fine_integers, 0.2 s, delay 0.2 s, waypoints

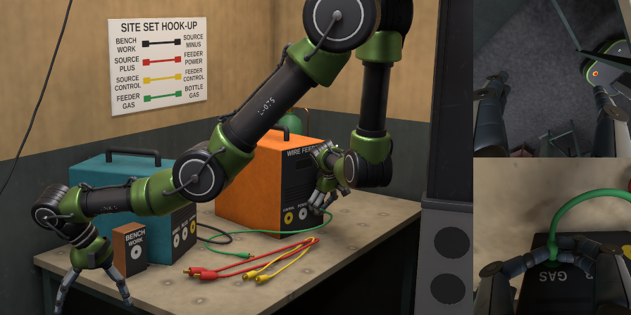R 295 -629 60, 25 -11 -96, 41 91 0, 7, tips 0 -11 126, 12 13 130, -12 12 131. L 600 221 83, 2 0 -100, -85 -52 -1, 126, tips 0 75 145, 12 -74 147, -12 -74 147. Base. Camera -122 1284 712, 34 -91 -24, -94 -35 0
29546,-62922,5971,5946,28096,-884,679,0,-1114,12562,1152,1302,13022,-1152,1249,13067,59974,22123,8311,-27361,15321,-314,12610,0,7519,14543,1151,-7410,14652,-1152,-7410,14652,0,0,0

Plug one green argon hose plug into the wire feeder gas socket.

29442,-62823,5959,5810,28059,-881,867,0,-1319,12565,1151,1417,13045,-1152,1450,13074,59910,22210,8314,-27369,15318,-332,12610,0,7519,14542,1151,-7410,14652,-1152,-7410,14652,-10,3,0
